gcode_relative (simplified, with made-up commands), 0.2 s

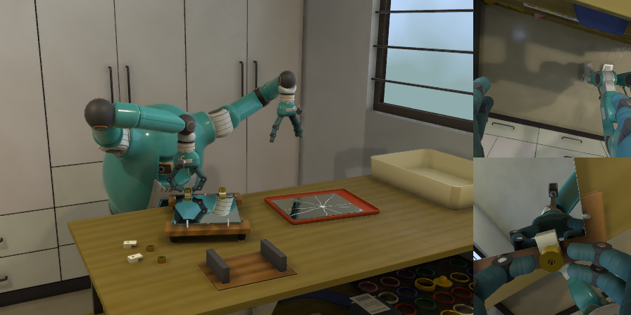R 357 -88 64, 1 1 -100, -69 -72 -1, 29, tips 0 -24 130, 12 22 131, -12 22 131. L 270 450 170, -1 0 -100, 0 -100 0, 126, tips 0 75 145, 12 -74 147, -12 -74 147. Base. Camera 1829 -1001 640, -77 59 -26, 61 79 0

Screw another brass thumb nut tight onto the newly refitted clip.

T1 G91 G1 X-0.1 Y-1.0 Z0.2 A-0.5 B0.1 C23.5 S29.0
